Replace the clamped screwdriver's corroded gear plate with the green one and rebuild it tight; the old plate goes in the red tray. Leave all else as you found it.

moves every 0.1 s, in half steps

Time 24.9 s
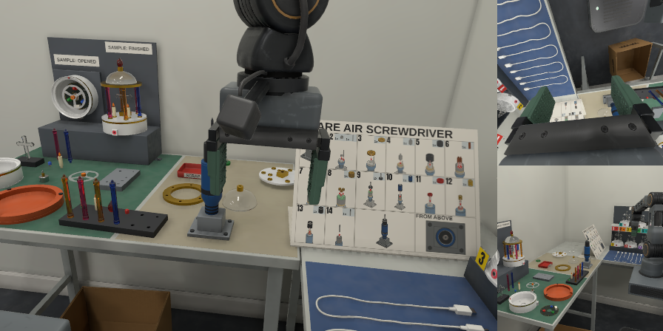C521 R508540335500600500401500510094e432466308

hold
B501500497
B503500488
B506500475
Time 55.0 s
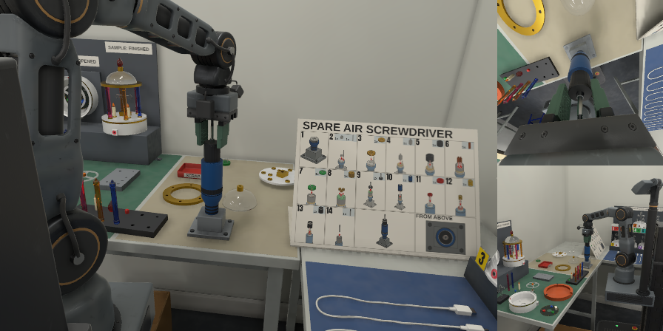C521 R483557428499600500596501471036e441491356

R500500500500478500490
R500500500500436500490
R500500500500404500490
R500500500500392500500
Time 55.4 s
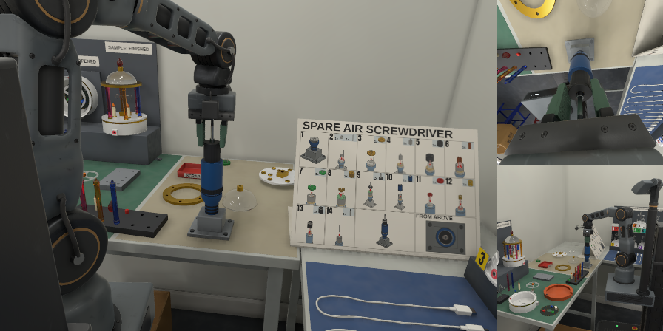C521 R483557428499600500599501510036e441491356

R500500500500392500500
R502500500500394500500
R502500500500394500500
R502500500500392498500
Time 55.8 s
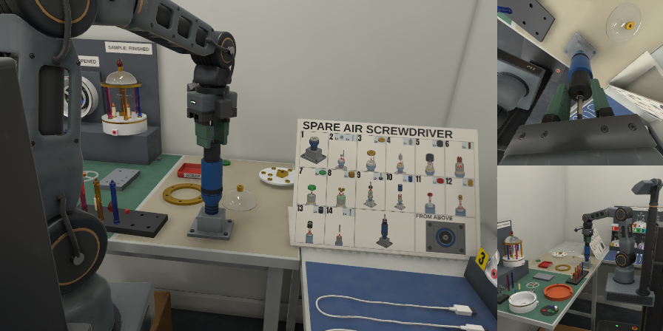C521 R483557428499600500564501576036e442491356

R502500500500390500500
R502500500500392500500
R502500500502392500500
R502500500500392500500
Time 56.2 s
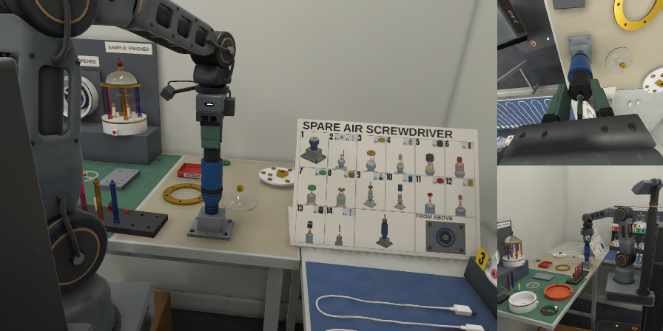C521 R483557428500600500492500600036e441491356

R502500500500392500500
R502500500502392500500
R502500500502392500500
R501500502500392500500
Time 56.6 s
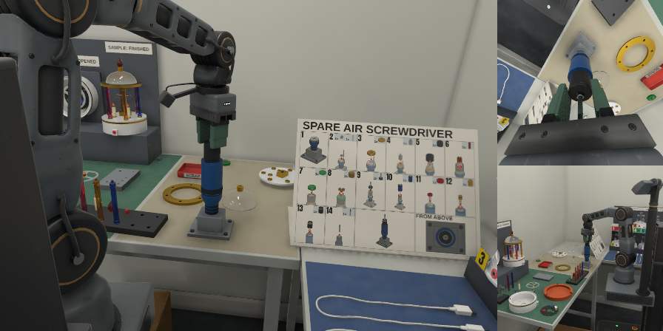C521 R483557428500600500424500565036e441491356

R501500502502392500500
R501500502502392500500
R501500502502392500500
R501500502500392500500
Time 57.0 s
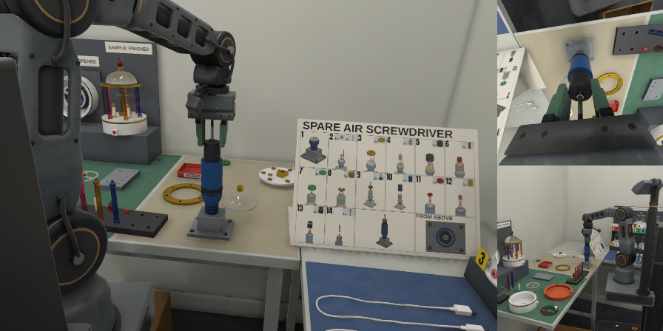C521 R483557428500600500400500493036e441491356

R501500502500392500500
R500500502500392500500
R500500502502392500500
R500500502500392500500
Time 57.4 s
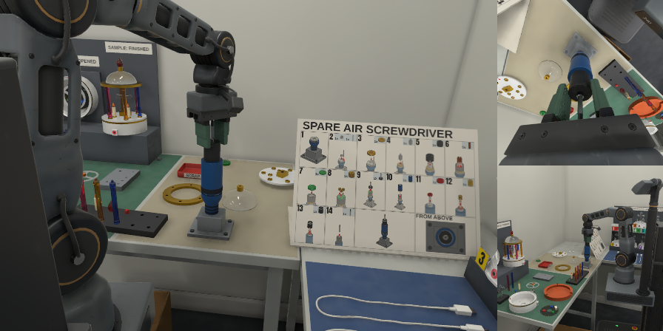C521 R483557428500600500434500425036e441491355

R500500502500392500500
R500500500500392500500
R500500500500392502500
R500500500500392502500
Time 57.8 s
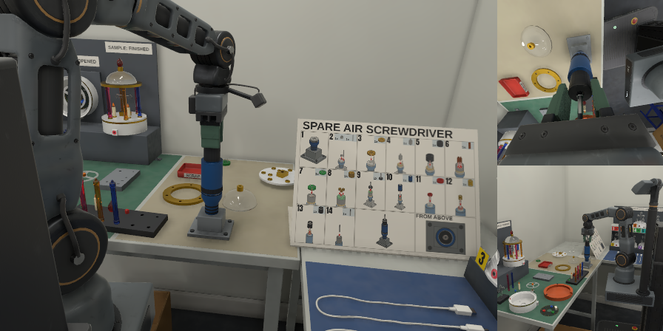C521 R483557428500600500505500400036e441491355

R500500500500390500500
R500500500500392500500
R500500500500416500500
R500500500500456500500
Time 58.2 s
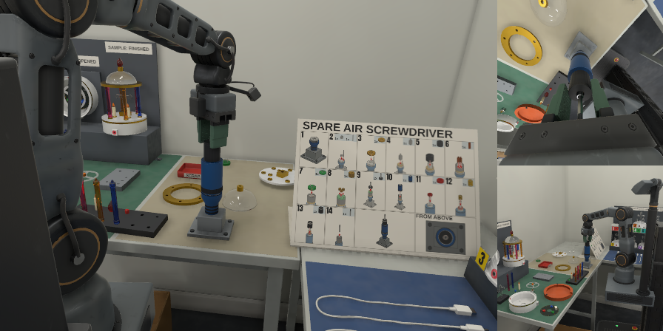C521 R483557428500600500570500429036e441491355

hold
hold
R500500500500500500510
hold
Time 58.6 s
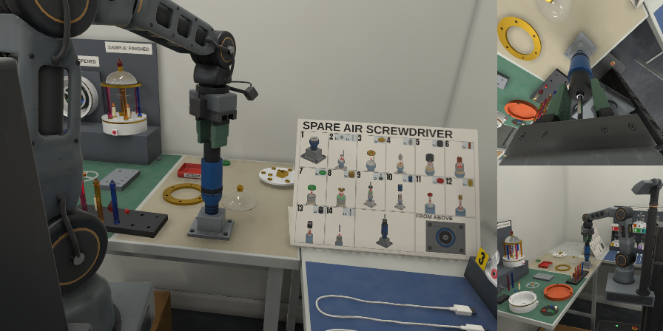C521 R483557428500600500574500433036e441491355

hold
hold
R500500500500502500500
R500500500500516500500
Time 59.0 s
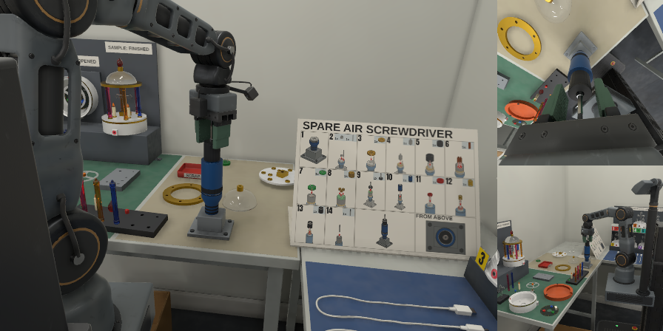C521 R483557428500600500573500431046e441491355

R498500500500534500500
R498500500500566500500
R500500500500594500500
R500500500500610500500
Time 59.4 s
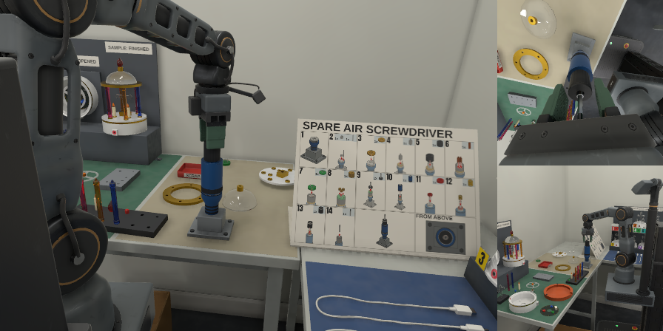C521 R483557428500600500528500404046e441491355

R500500500500612500500
R500500500500610500500
R500500500500612500500
R500500500500612500500
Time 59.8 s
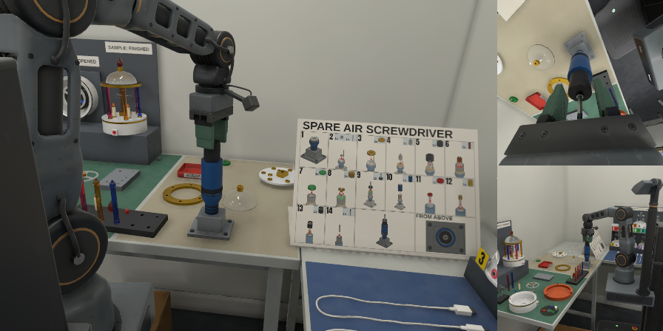C521 R483557428500600500450500413046e441491355

R500500500500612500500
R500500500500610500500
R500500500500612500500
R500500502500612500500
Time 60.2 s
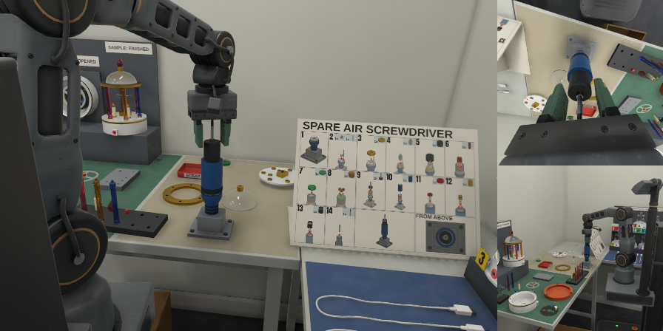C521 R483557428500600500403500476046e441491355

R500500502500612500500
R500500500500610500500
R500500498500610500500
R500500500500612500500
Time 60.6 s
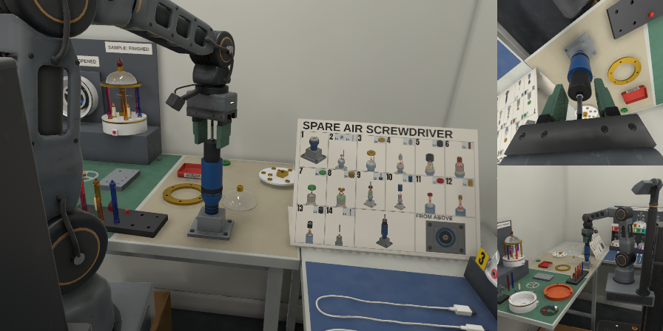C521 R483557428500600500415500553046e441491355

R500500500500614500500
R500500500500612500500
R500500500500612500500
R500500500502612500500
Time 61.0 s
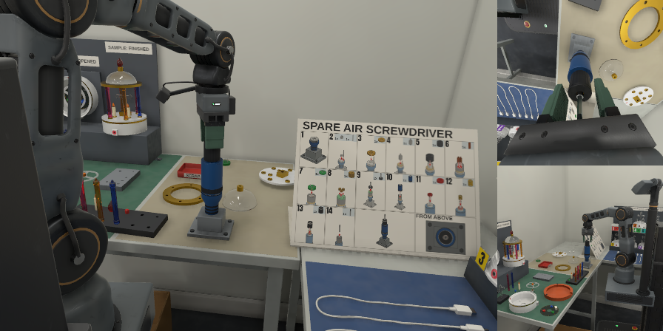C521 R483557428500600500480500598046e441491355

R500502500502612500500
R500500500500610500500
R500500500500610500500
R500500500500612500500
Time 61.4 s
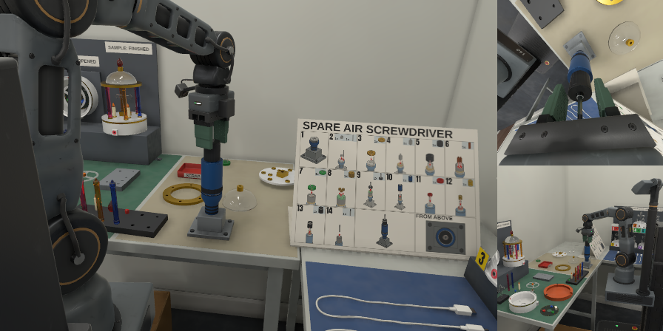C521 R483557428500600500557500582046e441491355

R500500500500612500500
R502500500500610500500
R500500500500612500500
R500500500500612500500
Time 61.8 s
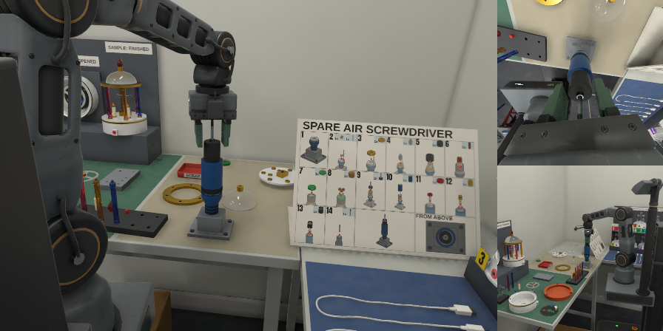C521 R483557428500600500599500516046e441491355

R500500500500604500500
R500500500500568500500
hold
hold
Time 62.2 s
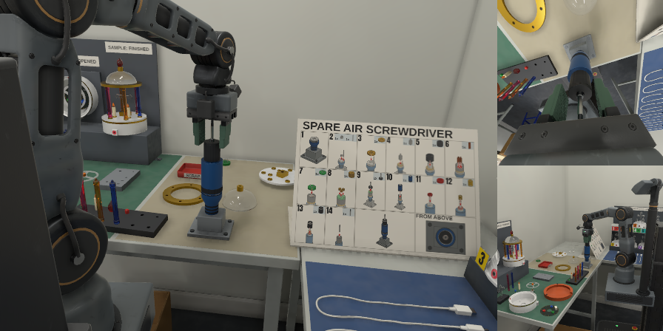C521 R483557428500600500597500476046e441491355

hold
R500500500500500500475
hold
hold
hold
